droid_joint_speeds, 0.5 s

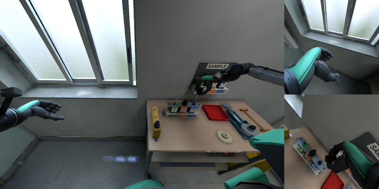R joints 76 99 -80 101 92 -47 -1, 439 -510 230, -1 0 -100, 100 5 -1, 24, tips 15 29 124, 24 68 125, 6 67 124, -10 43 56, -22 42 50. L joints 34 89 -42 130 50 -42 94, 467 254 254, 25 -51 -82, -91 -42 -1, 64, tips 15 -7 124, 21 -86 125, 4 -86 126, -12 -87 121, -28 -89 109. Torso joints 333. Base. Camera 102 -24 599, 72 -22 -65, -28 -96 1

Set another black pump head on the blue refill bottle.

[-0.13, -0.06, -0.12, -0.05, -0.03, 0.25, 0.00, 0.91, 0.000, 0.000, 0.000, 0.000, 0.000, 0.000, 0.000, 0.000, 0.000, 0.000, 0.000, 0.000, 0.000, 0.000, 0.000, 0.00, 0.00, 0.00, 0.00, 0.00, 0.00, 0.00, 0.33, 0.000, 0.000, 0.000, 0.000, 0.000, 0.000, 0.000, 0.000, 0.000, 0.000, 0.000, 0.000, 0.000, 0.000, 0.000, 0.000, 0.000, 0.000, 0.000]
